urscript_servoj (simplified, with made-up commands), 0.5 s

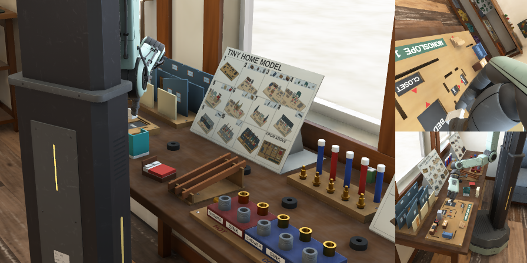R joints -23 -6 100 29 -63 -70, 450 258 56, 27 0 -96, 13 99 3, 4, tips 19 40 148, 21 72 149, 8 54 76, -13 52 67. Torso joints 785. Base. Camera -1121 -893 721, 81 46 -36, 50 -87 2
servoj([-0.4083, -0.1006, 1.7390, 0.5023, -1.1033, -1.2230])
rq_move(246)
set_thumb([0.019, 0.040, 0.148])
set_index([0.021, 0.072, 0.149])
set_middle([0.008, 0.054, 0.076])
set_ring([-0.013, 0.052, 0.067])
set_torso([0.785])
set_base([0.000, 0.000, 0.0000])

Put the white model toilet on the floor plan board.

servoj([-0.3713, 0.0351, 1.5959, 0.6624, -1.3385, -1.5945])
rq_move(255)
set_thumb([0.020, 0.049, 0.146])
set_index([0.022, 0.063, 0.147])
set_base([0.000, 0.000, 0.0003])
